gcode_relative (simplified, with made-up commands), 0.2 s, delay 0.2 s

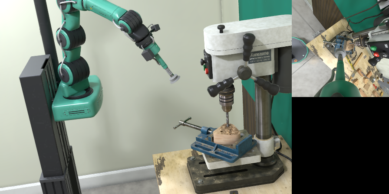R 473 -266 393, 50 -2 -87, 76 -46 45, 40. Camera 412 -1923 1094, -3 91 -42, 99 -2 -12

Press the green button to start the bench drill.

G91 G1 X11.9 Y-17.2 Z12.8 A0.7 B-3.2 C-5.1 S40.0
